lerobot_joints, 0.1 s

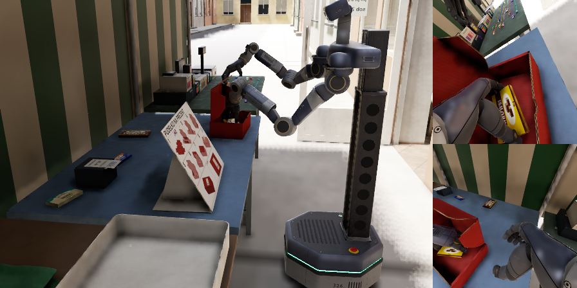R joints 55 73 -48 80 84 -83 20, 568 -271 1027, -5 53 -85, 100 9 0, 63, tips 15 8 124, 21 85 125, 4 85 125, -13 86 122, -28 88 109. L joints -7 48 -18 75 37 -89 -36, 552 -33 858, 5 2 -100, -38 92 0, 96, tips 15 16 121, 21 -105 124, 5 -105 125, -13 -106 122, -28 -100 105. Torso joints 492. Base. Camera 412 1985 1398, 11 -94 -31, -99 -11 -1
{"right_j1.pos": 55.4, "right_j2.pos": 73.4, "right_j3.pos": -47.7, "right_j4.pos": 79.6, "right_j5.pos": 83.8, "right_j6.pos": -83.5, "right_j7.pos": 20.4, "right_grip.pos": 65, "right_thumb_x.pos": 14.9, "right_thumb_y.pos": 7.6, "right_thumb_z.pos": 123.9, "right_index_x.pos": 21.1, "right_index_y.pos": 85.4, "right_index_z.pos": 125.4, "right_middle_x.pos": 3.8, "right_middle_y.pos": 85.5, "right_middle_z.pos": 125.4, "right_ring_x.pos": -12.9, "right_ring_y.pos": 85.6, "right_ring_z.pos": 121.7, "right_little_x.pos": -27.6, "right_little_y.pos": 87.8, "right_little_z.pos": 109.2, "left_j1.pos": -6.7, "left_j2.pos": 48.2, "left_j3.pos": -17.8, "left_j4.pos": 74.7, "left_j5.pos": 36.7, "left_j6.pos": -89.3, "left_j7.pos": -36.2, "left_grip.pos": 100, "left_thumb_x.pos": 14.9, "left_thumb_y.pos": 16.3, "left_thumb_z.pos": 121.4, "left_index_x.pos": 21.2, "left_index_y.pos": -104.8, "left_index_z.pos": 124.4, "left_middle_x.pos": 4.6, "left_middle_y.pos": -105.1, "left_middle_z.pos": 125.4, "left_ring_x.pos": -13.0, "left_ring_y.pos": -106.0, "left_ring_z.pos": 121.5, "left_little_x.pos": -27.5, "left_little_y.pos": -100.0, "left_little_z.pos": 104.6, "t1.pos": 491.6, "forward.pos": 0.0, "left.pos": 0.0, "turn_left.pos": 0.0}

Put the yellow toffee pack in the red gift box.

{"right_j1.pos": 55.4, "right_j2.pos": 73.4, "right_j3.pos": -47.7, "right_j4.pos": 79.6, "right_j5.pos": 83.8, "right_j6.pos": -83.5, "right_j7.pos": 20.4, "right_grip.pos": 65, "right_thumb_x.pos": 15.1, "right_thumb_y.pos": 7.2, "right_thumb_z.pos": 124.0, "right_index_x.pos": 21.2, "right_index_y.pos": 86.0, "right_index_z.pos": 124.6, "right_middle_x.pos": 3.8, "right_middle_y.pos": 85.5, "right_middle_z.pos": 125.3, "right_ring_x.pos": -12.8, "right_ring_y.pos": 85.5, "right_ring_z.pos": 121.7, "right_little_x.pos": -27.6, "right_little_y.pos": 88.0, "right_little_z.pos": 109.2, "left_j1.pos": -6.6, "left_j2.pos": 45.9, "left_j3.pos": -18.1, "left_j4.pos": 73.9, "left_j5.pos": 36.1, "left_j6.pos": -86.6, "left_j7.pos": -37.7, "left_grip.pos": 95, "left_thumb_x.pos": 14.1, "left_thumb_y.pos": 5.2, "left_thumb_z.pos": 124.4, "left_index_x.pos": 21.1, "left_index_y.pos": -99.3, "left_index_z.pos": 126.2, "left_middle_x.pos": 4.9, "left_middle_y.pos": -101.3, "left_middle_z.pos": 125.8, "left_ring_x.pos": -13.2, "left_ring_y.pos": -102.2, "left_ring_z.pos": 122.5, "left_little_x.pos": -27.7, "left_little_y.pos": -100.3, "left_little_z.pos": 104.4, "t1.pos": 491.7, "forward.pos": 0.0, "left.pos": 0.1, "turn_left.pos": 0.0}
